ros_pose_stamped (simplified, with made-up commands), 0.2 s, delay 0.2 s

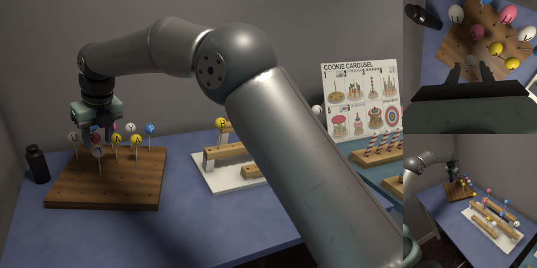R 670 284 150, 14 12 -98, 38 -92 -6, 46. Base. Camera 45 266 543, 78 -35 -52, -37 -93 6
pose: {position: {x: 0.6695, y: 0.2841, z: 0.1504}, orientation: {x: -0.978, y: -0.189, z: -0.079, w: 0.047}}
gripper: {position: 0.0455}
base: {forward: 0.0000, left: 0.0000, turn_left: 0.000}

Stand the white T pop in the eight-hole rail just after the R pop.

pose: {position: {x: 0.6745, y: 0.2879, z: 0.1186}, orientation: {x: -0.977, y: -0.193, z: -0.079, w: 0.047}}
gripper: {position: 0.0440}
